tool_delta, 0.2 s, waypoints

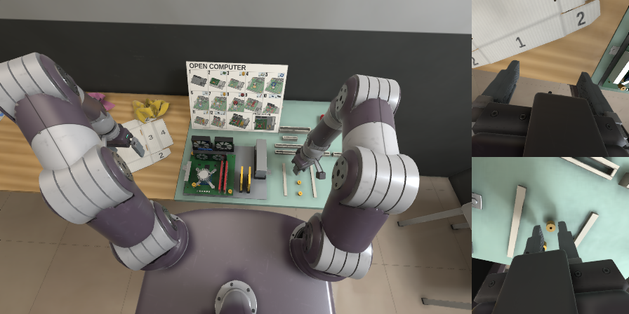R 267 776 366, 0 100 0, 89 0 45, 26. L -402 656 382, 0 100 1, 100 0 -5, 94. Base. Camera 808, 0 88 48, 100 0 0

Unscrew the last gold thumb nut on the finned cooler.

R508475464500499517500 L500500500 B500500500
